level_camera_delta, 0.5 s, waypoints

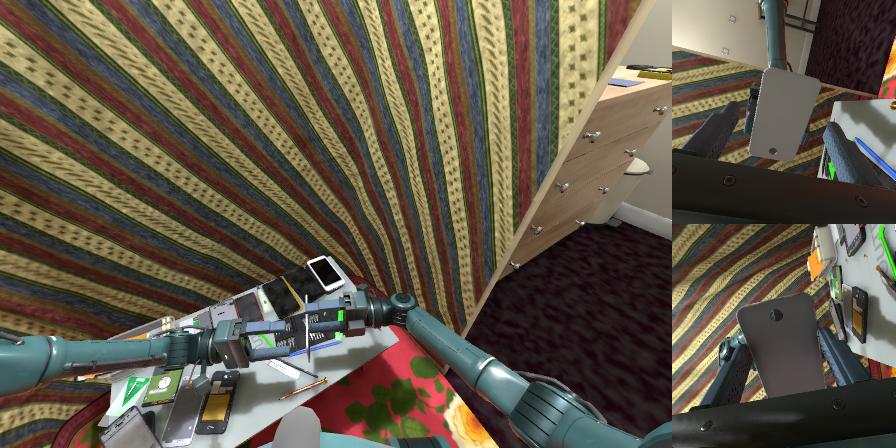R -54 528 338, -99 1 -11, 1 100 0, 68. L -113 525 286, 99 2 11, -1 100 -2, 84. Base. Camera 955, 0 61 79, 100 0 0

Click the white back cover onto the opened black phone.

R500500500500500500497 L520500504503502497500 B500500500
